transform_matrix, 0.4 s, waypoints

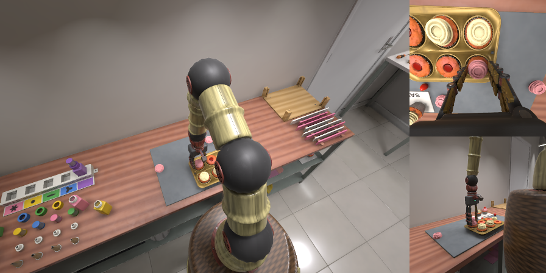R 476 -153 76, 0 0 -100, 19 98 0, 56. Camera 37 144 1044, 47 -37 -80, -61 -79 0
matrix: -0.982 0.187 -0.001 0.476 0.187 0.982 0.003 -0.153 0.001 0.003 -1.000 0.076; gripper: 0.056

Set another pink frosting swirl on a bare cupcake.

matrix: -0.982 0.187 0.002 0.475 0.187 0.982 0.003 -0.154 -0.001 0.003 -1.000 0.079; gripper: 0.062
